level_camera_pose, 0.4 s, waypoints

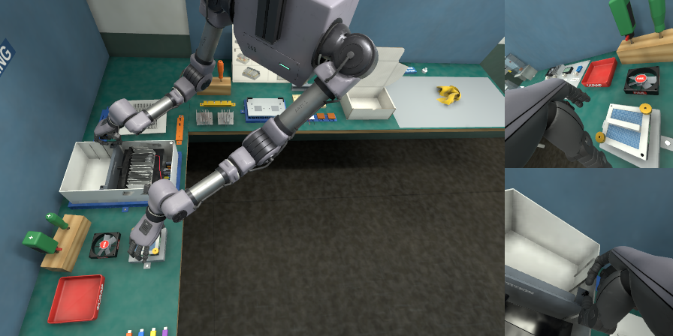R -516 938 696, 0 100 0, -100 0 9, 8, tips 15 30 108, 22 62 110, 5 43 74, -11 40 66, -27 37 60. L -278 918 290, 0 100 0, 64 0 77, 96, tips 15 12 123, 26 -105 124, 5 -106 125, -16 -106 122, -40 -102 103. Base. Camera 1067, 7 84 54, 100 -8 0
R371735424500600500400500509008t500500500i500500500m500500500r500500500l500500500 L430729323500600500564500577096t500500500i500500500m500500500r500500500l500500500 B500500500

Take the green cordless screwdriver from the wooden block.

R371726424500600500400500509009t500499500m500500499
